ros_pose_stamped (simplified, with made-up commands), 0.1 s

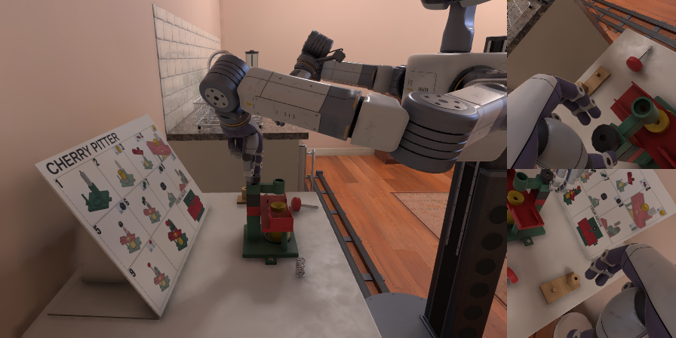R 477 -2 233, 0 0 -100, 82 57 0, 62, tips 15 8 125, 24 85 126, 6 86 125, -10 40 66, -21 39 59. L 588 257 166, 1 -1 -100, 21 98 0, 41, tips 20 -17 125, 23 -73 125, 6 -73 125, -10 -40 66, -21 -39 59. Camera 572 909 402, 1 -94 -33, -100 -1 -1
right_pose: {position: {x: 0.4772, y: -0.0019, z: 0.2332}, orientation: {x: -0.464, y: -0.886, z: 0.000, w: 0.001}}
right_gripper: {position: 0.0623}
right_thumb: {thumb_x: 0.0152, thumb_y: 0.0082, thumb_z: 0.1247}
right_index: {index_x: 0.0238, index_y: 0.0852, index_z: 0.1256}
right_middle: {middle_x: 0.0059, middle_y: 0.0857, middle_z: 0.1252}
right_ring: {ring_x: -0.0098, ring_y: 0.0397, ring_z: 0.0658}
right_little: {little_x: -0.0211, little_y: 0.0390, little_z: 0.0593}
left_pose: {position: {x: 0.5883, y: 0.2574, z: 0.1665}, orientation: {x: 0.108, y: 0.994, z: -0.003, w: 0.003}}
left_gripper: {position: 0.0411}
left_thumb: {thumb_x: 0.0203, thumb_y: -0.0167, thumb_z: 0.1248}
left_index: {index_x: 0.0235, index_y: -0.0728, index_z: 0.1254}
left_middle: {middle_x: 0.0061, middle_y: -0.0727, middle_z: 0.1255}
left_ring: {ring_x: -0.0096, ring_y: -0.0398, ring_z: 0.0659}
left_little: {little_x: -0.0213, little_y: -0.0394, little_z: 0.0594}

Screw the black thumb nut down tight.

right_pose: {position: {x: 0.4779, y: -0.0019, z: 0.2329}, orientation: {x: -0.464, y: -0.886, z: 0.000, w: 0.001}}
right_gripper: {position: 0.0621}
right_thumb: {thumb_x: 0.0153, thumb_y: 0.0077, thumb_z: 0.1247}
right_index: {index_x: 0.0238, index_y: 0.0851, index_z: 0.1256}
right_middle: {middle_x: 0.0059, middle_y: 0.0855, middle_z: 0.1253}
right_ring: {ring_x: -0.0099, ring_y: 0.0397, ring_z: 0.0652}
right_little: {little_x: -0.0216, little_y: 0.0390, little_z: 0.0595}
left_pose: {position: {x: 0.5819, y: 0.2691, z: 0.1655}, orientation: {x: 0.110, y: 0.994, z: -0.004, w: 0.004}}
left_gripper: {position: 0.0373}
left_thumb: {thumb_x: 0.0123, thumb_y: -0.0217, thumb_z: 0.1238}
left_index: {index_x: 0.0238, index_y: -0.0724, index_z: 0.1253}
left_middle: {middle_x: 0.0064, middle_y: -0.0728, middle_z: 0.1252}
left_little: {little_x: -0.0212, little_y: -0.0394, little_z: 0.0589}
